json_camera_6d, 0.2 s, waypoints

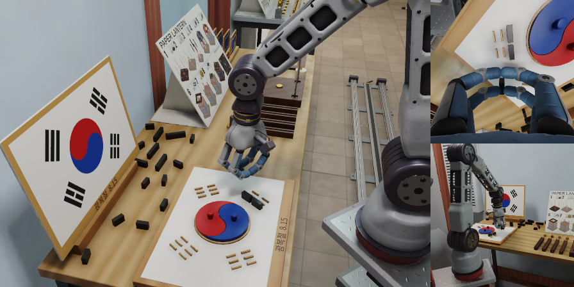R 69 69 959, 0 82 57, -81 33 -48, 0, tips 18 -8 130, 18 5 130, -18 10 131, -18 -11 131. Base. Camera 666, 0 -82 -57
{"arm": {"position": [0.069, 0.069, 0.959], "rotation": [0.580, 0.467, -0.667, -0.815, 0.328, -0.478], "gripper": 0.000, "thumb": [0.018, -0.008, 0.130], "index": [0.018, 0.005, 0.130], "middle": [-0.018, 0.010, 0.131], "ring": [-0.018, -0.011, 0.131]}, "base": [0.000, 0.000, 0.000]}

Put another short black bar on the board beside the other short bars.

{"arm": {"position": [0.104, 0.093, 0.933], "rotation": [0.641, 0.432, -0.634, -0.767, 0.361, -0.530], "gripper": 0.000, "thumb": [0.018, -0.006, 0.129], "index": [0.018, 0.003, 0.128], "middle": [-0.018, 0.006, 0.129], "ring": [-0.018, -0.007, 0.129]}, "base": [0.000, 0.000, 0.000]}
